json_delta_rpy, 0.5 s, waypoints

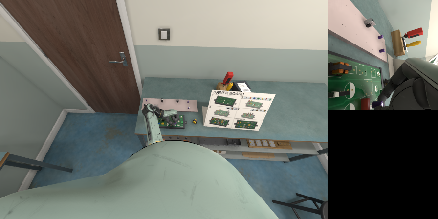R 546 38 59, -27 -50 -82, 82 -57 8, 1, tips 20 41 148, 22 68 150, 8 54 76, -13 51 68. Base. Camera 98 16 936, 52 12 -84, 23 -97 0

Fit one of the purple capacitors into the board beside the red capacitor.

{"arm": {"position": {"x": 0.1, "y": 0.1, "z": -3.4}, "rotation": {"roll": 0.1, "pitch": 0.0, "yaw": 0.1}, "grip": 0.00, "thumb": {"thumb_x": 1.0, "thumb_y": 7.8, "thumb_z": -2.4}, "index": {"index_x": 0.9, "index_y": -7.5, "index_z": -2.2}, "middle": {"middle_x": -0.2, "middle_y": -0.6, "middle_z": 0.4}, "ring": {"ring_x": 0.0, "ring_y": 0.0, "ring_z": -0.1}}}
